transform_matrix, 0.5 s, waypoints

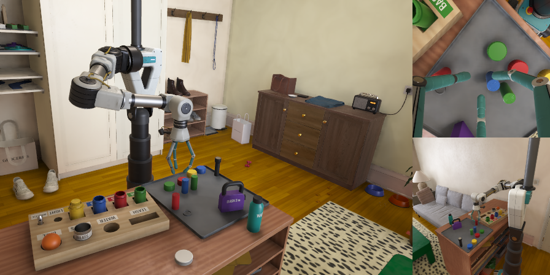R 461 -173 132, 0 0 -100, -2 100 0, 44, tips 0 -28 199, 25 14 199, -25 14 199. Base. Camera 1262 -1061 738, -56 75 -35, 78 62 8
matrix: -1.000 -0.018 0.002 0.461 -0.018 1.000 -0.002 -0.173 -0.002 -0.002 -1.000 0.132; gripper: 0.044; thumb: 0.000 -0.028 0.199; index: 0.025 0.014 0.199; middle: -0.025 0.014 0.199
base: 0.000 0.000 0.000

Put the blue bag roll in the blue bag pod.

matrix: -1.000 -0.018 0.003 0.471 -0.018 1.000 0.001 -0.132 -0.003 0.001 -1.000 0.098; middle: -0.024 0.014 0.199
